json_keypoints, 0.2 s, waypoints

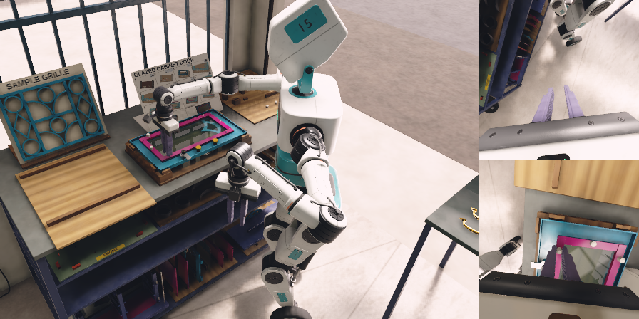R 583 -3 93, 0 0 -100, 70 -71 0, 14. L 261 419 168, 0 0 -100, -98 22 0, 27. Base. Camera 214 1334 1123, 4 -79 -61, -100 -8 4
{"right": {"points": [583.1, -3.2, 212.8, 571.5, 8.7, 92.8, 595.1, -15.2, 92.8]}, "left": {"points": [260.9, 419.7, 287.7, 237.5, 424.5, 167.8, 283.5, 414.3, 167.7]}, "base": [0.0, 0.0, 0.000]}

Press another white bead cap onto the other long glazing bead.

{"right": {"points": [580.0, -4.5, 212.5, 573.5, 2.6, 92.5, 587.4, -11.8, 92.6]}, "left": {"points": [260.6, 419.4, 287.9, 237.5, 424.6, 167.9, 283.5, 414.5, 167.8]}}
